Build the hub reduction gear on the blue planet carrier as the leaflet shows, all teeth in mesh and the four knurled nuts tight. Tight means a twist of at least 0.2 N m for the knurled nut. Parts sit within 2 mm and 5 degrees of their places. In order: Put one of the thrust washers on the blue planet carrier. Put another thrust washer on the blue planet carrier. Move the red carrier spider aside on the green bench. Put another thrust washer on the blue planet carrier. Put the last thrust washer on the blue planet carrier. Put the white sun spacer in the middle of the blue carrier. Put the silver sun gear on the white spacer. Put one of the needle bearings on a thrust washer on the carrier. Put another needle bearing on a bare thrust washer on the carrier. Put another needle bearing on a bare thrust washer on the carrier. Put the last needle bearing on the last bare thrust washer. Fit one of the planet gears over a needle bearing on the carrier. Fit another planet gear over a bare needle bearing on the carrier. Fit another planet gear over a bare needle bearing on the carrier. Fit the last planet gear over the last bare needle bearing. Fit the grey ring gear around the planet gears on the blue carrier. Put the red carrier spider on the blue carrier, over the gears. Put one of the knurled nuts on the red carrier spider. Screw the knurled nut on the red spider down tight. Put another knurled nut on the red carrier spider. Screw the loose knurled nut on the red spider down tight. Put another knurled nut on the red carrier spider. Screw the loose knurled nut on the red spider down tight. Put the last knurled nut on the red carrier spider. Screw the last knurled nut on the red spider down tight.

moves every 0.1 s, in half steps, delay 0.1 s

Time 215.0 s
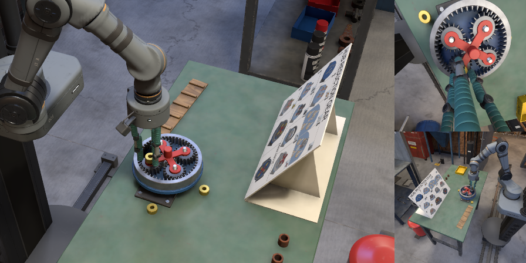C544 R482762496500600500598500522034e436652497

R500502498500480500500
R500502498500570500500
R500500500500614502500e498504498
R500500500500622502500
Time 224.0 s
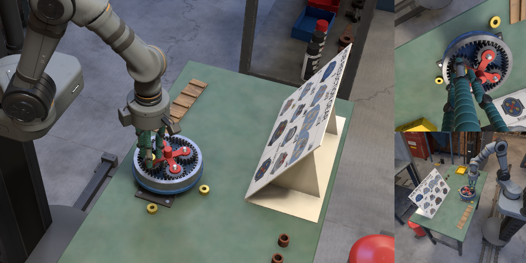C544 R482763496500600501504499600033e438651498

R500500500500476500500
R500500500500432500500
R500500500500404500500
R500500500500394500500
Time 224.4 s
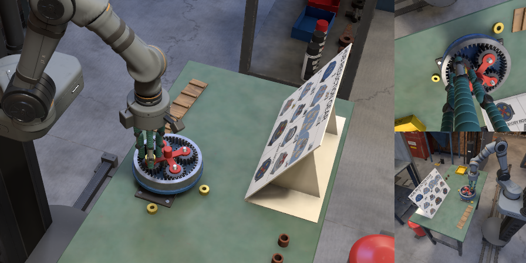C544 R482763496500600500472499596033e438651498

R500500500500394500500
R500500500502394500500
R500500500502416500485
R500500500500460500500
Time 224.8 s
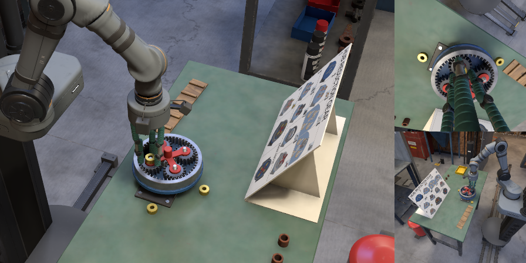C544 R482763496499600500417499555033e438651498

hold
hold
hold
hold
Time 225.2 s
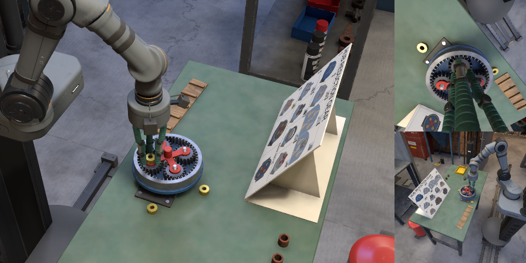C544 R482763496499600500408499540026e438651498

R500500500500516500500
R500500500500546500504
R500500500500570500500
R500500500500576500500
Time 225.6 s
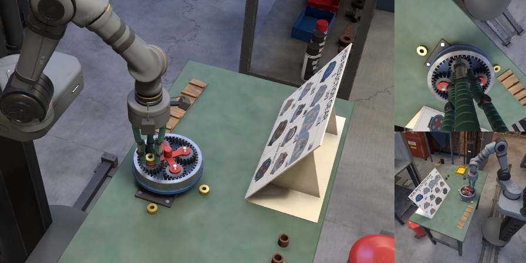C544 R482763496499600500415499553026e438651498

R500500500500576500500
R500500500500576500500
R500500500500566500500
R500500500500548502500
